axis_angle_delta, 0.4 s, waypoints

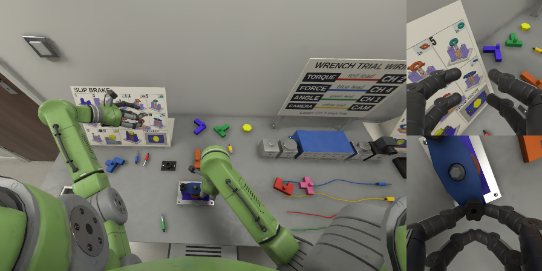R 283 -24 101, 0 0 -100, 92 -38 1, 20, tips 17 -17 146, 18 19 146, -18 5 145, -18 -4 145. L 535 283 238, 54 -55 -64, -71 -71 0, 33, tips 19 24 146, 18 -24 147, -18 -24 147, -18 24 147. Base. Head 2 57. Camera 101 4 762, 55 2 -84, 4 -100 0

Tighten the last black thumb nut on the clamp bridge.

right position: 0.1 0.0 0.1; rotation: 0.19 -0.15 -0.97 0.6; gripper: 2.1; thumb: 0.1 -0.1 0.0; index: 0.0 0.1 0.0; middle: 0.0 0.1 0.0; ring: 0.0 -0.1 0.0
left position: 0.0 0.0 0.0; gripper: 3.3; thumb: 0.0 0.1 0.0; index: 0.0 0.0 0.0; middle: 0.0 0.0 0.0; ring: 0.0 -0.1 0.0
base: 0.0 0.0 0.0
